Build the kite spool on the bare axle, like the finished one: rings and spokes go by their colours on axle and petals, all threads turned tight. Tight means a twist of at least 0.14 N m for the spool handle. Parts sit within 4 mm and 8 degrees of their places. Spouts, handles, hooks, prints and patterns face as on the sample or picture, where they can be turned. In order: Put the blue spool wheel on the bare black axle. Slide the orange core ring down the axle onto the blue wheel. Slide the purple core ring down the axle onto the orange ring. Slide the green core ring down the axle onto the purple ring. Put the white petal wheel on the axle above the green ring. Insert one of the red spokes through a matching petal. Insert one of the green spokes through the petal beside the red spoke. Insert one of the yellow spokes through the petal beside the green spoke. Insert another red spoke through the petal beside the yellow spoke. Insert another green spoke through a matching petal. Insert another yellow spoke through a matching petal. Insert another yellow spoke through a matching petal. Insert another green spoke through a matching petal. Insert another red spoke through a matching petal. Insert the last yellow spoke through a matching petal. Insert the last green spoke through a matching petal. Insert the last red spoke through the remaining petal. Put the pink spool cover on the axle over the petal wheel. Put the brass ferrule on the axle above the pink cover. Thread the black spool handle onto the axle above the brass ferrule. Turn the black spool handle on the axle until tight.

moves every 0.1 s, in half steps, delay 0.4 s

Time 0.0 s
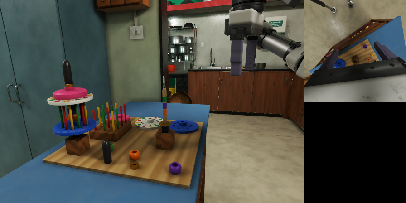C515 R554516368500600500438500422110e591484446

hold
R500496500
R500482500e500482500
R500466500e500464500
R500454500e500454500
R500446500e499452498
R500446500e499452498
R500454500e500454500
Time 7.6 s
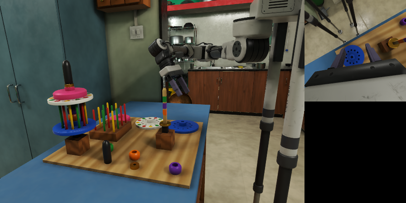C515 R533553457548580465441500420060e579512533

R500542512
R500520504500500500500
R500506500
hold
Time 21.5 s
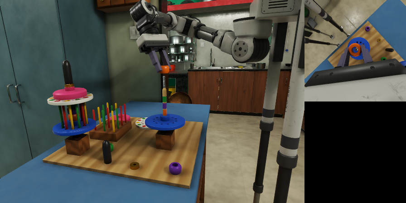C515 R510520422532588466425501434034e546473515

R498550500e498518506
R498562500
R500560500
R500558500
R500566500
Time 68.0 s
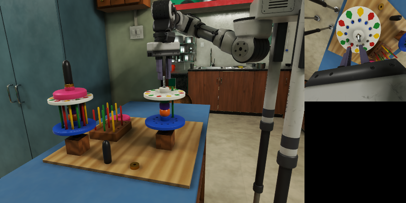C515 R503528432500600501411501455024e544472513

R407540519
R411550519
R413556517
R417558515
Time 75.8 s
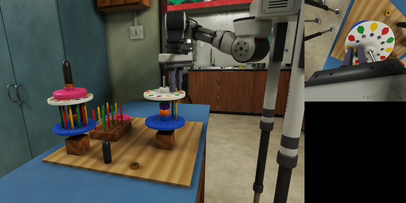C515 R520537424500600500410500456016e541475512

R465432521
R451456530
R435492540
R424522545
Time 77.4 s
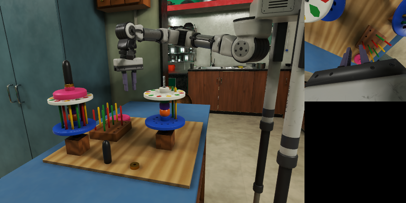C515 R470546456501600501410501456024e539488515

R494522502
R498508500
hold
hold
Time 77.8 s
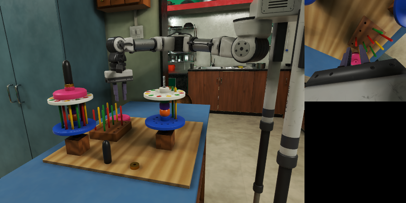C515 R464556460501600501410501456024e536494513

R500514498
R500526498
R500528498
R500524500500498500476
R500516500
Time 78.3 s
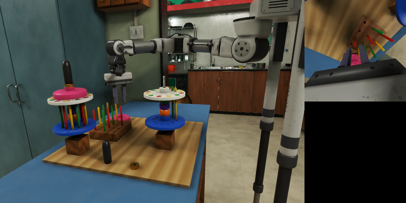C515 R463558460500600501410501456024e536495513

R500508500500500500500
hold
hold
hold
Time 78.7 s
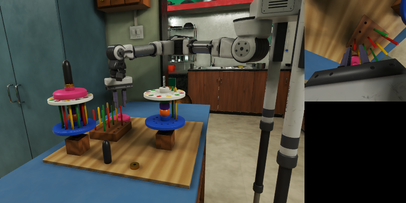C515 R463563460500600501411501455024e536498513

hold
hold
R500480500
R500456500
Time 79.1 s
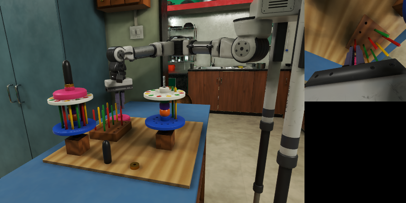C515 R463564460500600501411501455007e536498513

R500426498
R504406496
R514398488
R529400481
R545408470
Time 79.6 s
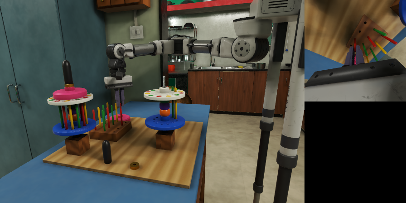C515 R463557460500600501411501455007e536493513

R555416462
R559420458
R560420456
R560420456
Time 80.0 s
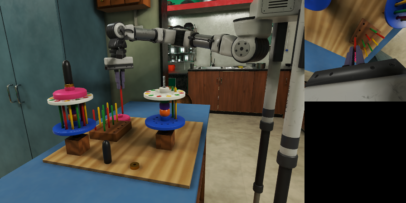C515 R467535457500600501411500455007e538482513

R560420456
R562422456
R564424454
R566428452
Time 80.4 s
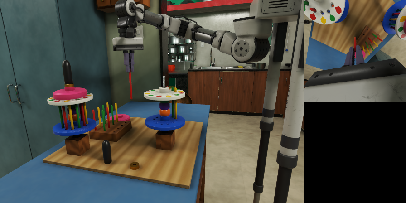C515 R480518447500600501411500455007e542472512

R568432450
R574444447
R578462443e497478482
R576492445e480502485
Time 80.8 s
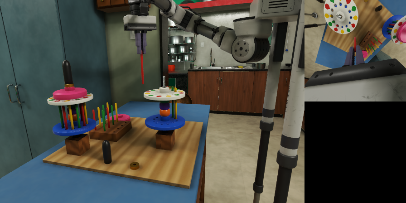C515 R495499436499600501410500456007e544462508

R566522452e482510491
R547556466
R531578477
R514572488
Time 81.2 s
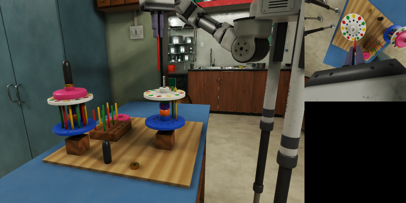C515 R509490426499600501410500456007e544457504

R504550496
R502526500
hold
hold
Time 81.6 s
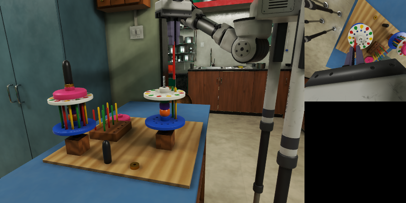C515 R519503419500600501410500455007e541461505

hold
R498510500
R498520500
R500528500
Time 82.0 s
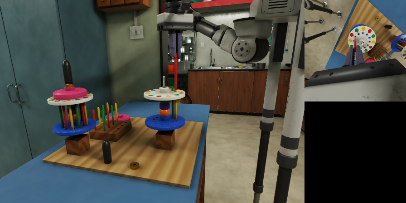C515 R519507419500600501410500455007e541462505

R500534500
R500552500
R500570500
R500580500
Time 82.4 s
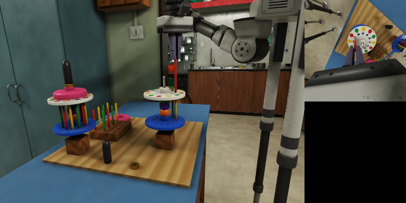C515 R519511419500600501411500455007e540464506

R500580500
R500566500
R500548500
R500532500
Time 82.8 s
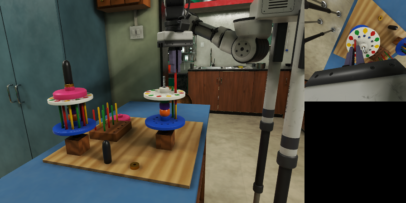C515 R519525419500600501411500455007e538469507

R500520500
R500510500
hold
hold
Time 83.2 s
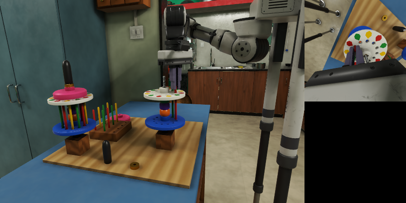C515 R519537419500600501411500455007e536473507

hold
R500500500500500500510
R500500500500500500509
hold
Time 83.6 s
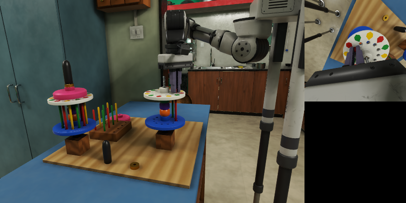C515 R519538419500600501411500455007e536474507

hold
hold
hold
R500490500
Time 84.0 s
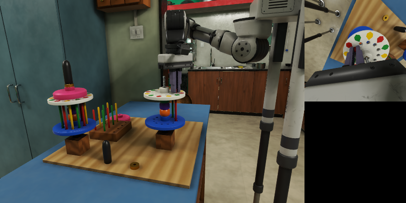C515 R519538419500600501411500455015e536474507

R498470500
R496446502500502500508
R490422506
R479422515500504500500
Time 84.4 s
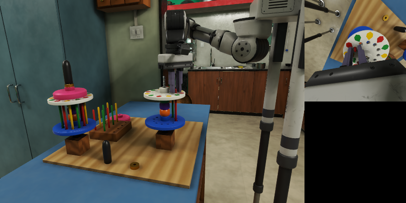C515 R519537419500600500411500455016e536473507

R463440525500508500500
R443466538500514500500
R424490549500518500500
R416512555500518500500
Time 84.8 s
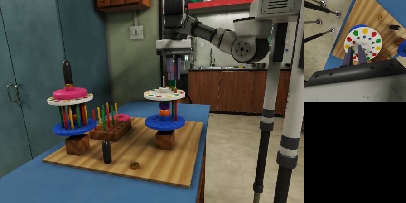C515 R516521421499600500409500458018e540469508

R416530555502518500500
R418542555502518500500
R420548553500518500500
R420552553500518502500
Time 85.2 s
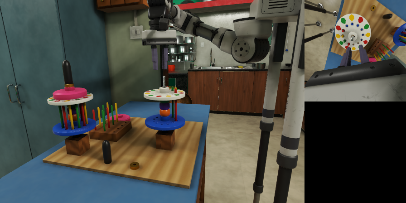C515 R502519430500600500405500468024e542470511

R420554551500518502500
R422552551500518502500
R422552551502518502500
R420552551502518500500
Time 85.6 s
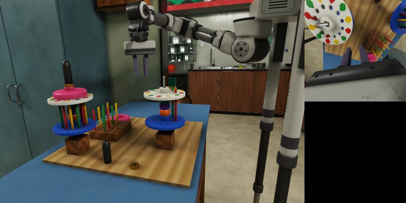C515 R485529442501600501402501481024e541476512

R420554551500516500500
R424556547500516502500
R432560544500516502500
R451558530500512502500
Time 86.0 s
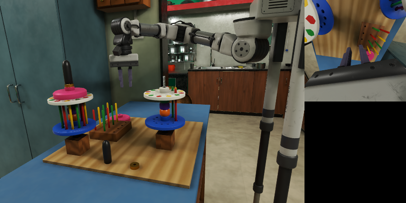C515 R468540453501600501400501494024e537483511

R471550517
R488534506
hold
hold
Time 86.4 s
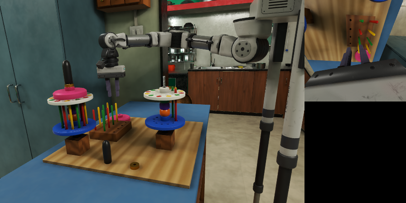C515 R454553463501600501400501505024e532490508

R500500500
hold
R500508500
R502520500
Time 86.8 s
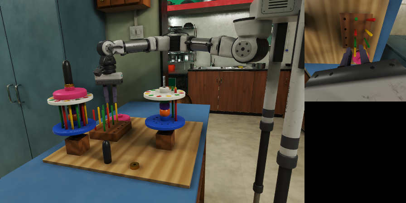C515 R453557464501600501400500505024e531492508

R502528498
R500528498
R500522500500500500476
R500512500
R500504500
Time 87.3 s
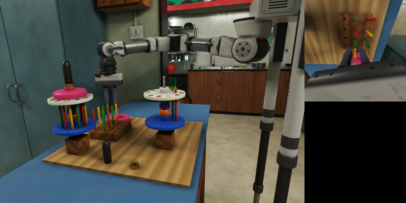C515 R453561464501600501400501505024e531494508

hold
hold
hold
R500480500
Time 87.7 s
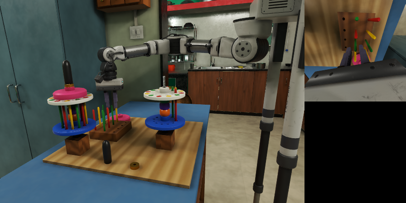C515 R453564463501600501400501505013e531495508

R500458500
R500428500
R502408498
R514402490
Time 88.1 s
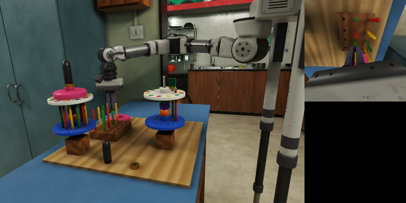C515 R453562463501600501400501505007e531495508

R529408479
R545416466
R556424456
R562430452
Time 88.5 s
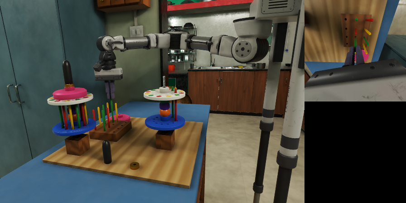C515 R453547463500600501400500506007e532486508

R564432450
R566432450
R566430450
R564430450
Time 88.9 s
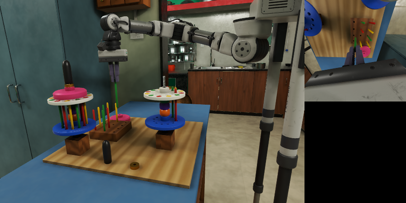C515 R463529455500600501400500506007e537476509

R564432450
R566434450
R566434448e498484490
R568434448e490490486
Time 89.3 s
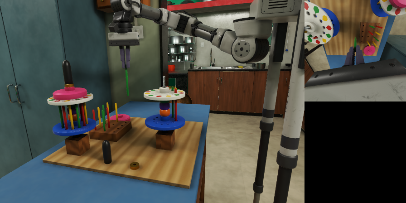C515 R477514445500600501400500506007e541466508

R568440446
R574452443
R578468441e485492479
R570496446e476508485
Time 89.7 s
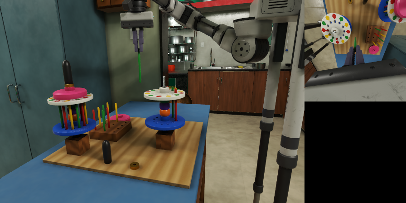C515 R491499433499600501400499506006e541461505

R558528454e482506489
R543558465
R529576479
R514568490
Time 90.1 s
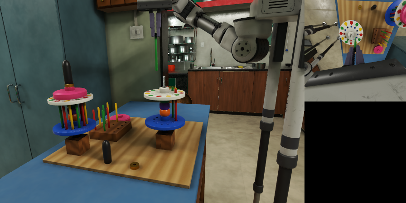C515 R507490421499600501400499506006e539458501

R504548496
R500524498
R500508500
hold
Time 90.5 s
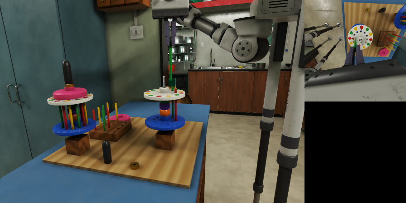C515 R516504415500600501400500506006e537461501

hold
R498510500
R498520500
R500528500
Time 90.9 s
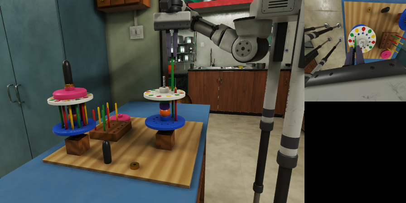C515 R516507414500600500400500506006e537462501

R500534502
R500552500
R500570500
R500580500
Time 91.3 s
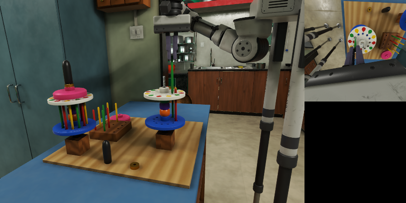C515 R516511414500600500400500506007e536463502

R502580500
R502566500
R500548500
R500532500
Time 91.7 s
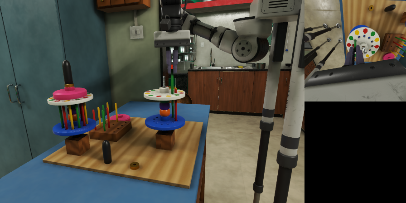C515 R516525414500600500400500506006e534469503

R500522500
R500510500
hold
hold
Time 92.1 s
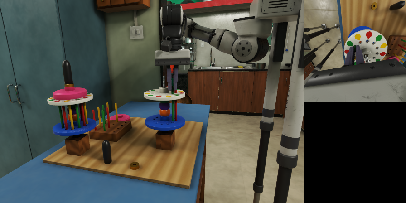C515 R516537414500600500400500506006e532473503

R500500500500500500510
hold
hold
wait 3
R500496500
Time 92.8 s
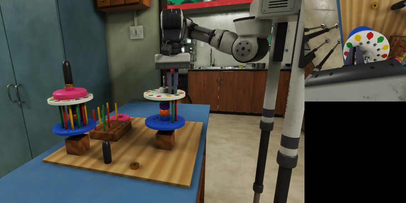C515 R516538414500600500400500506006e532474503

R500480500
R498458502500502500507
R492432506
R486416514500504500500
